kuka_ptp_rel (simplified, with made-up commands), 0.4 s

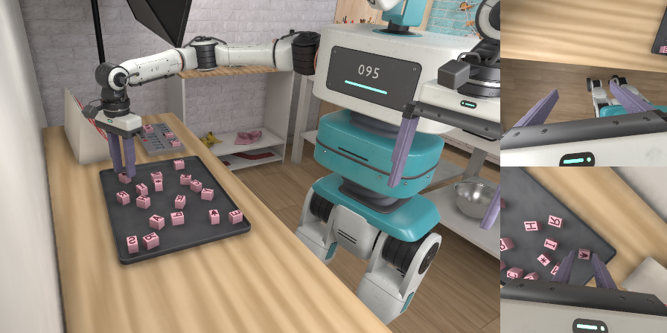R joints 73 64 -77 75 -96 86 -6, 496 -472 42, 0 0 -100, 29 -96 0, 42. L joints 105 63 -71 132 118 -108 77, 290 241 255, 0 0 -100, 4 -100 0, 128. Torso joints 388. Base. Camera 810 375 530, -60 -64 -48, -75 66 6

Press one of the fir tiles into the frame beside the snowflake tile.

R: PTP_REL {A1 -1.15, A2 -0.51, A3 -0.33, A4 -0.82, A5 -0.21, A6 -1.44, A7 -0.74}
R: GRIP(1.9)
